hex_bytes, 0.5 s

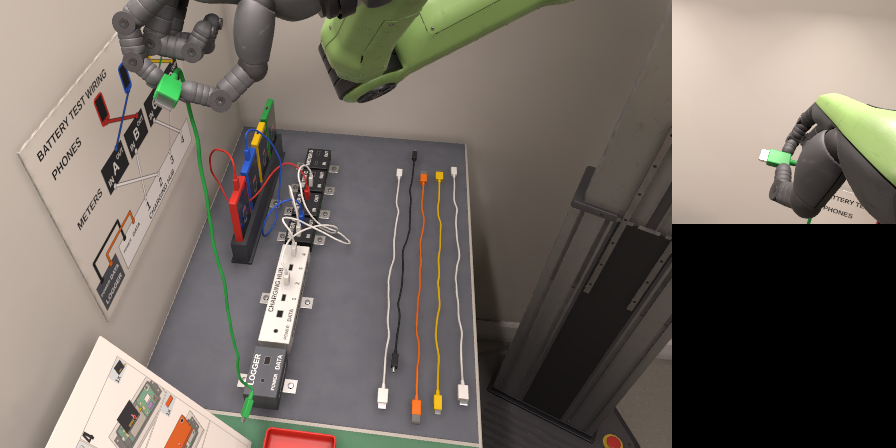R -126 232 347, -52 73 -44, -84 -53 10, 3, tips 18 34 106, 19 59 109, 6 44 63, -10 42 56. Base. Camera 824, 0 73 69, 100 0 0

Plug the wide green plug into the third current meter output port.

8FF5317589088766CAFFF800800800800800800800800800800800800800800800
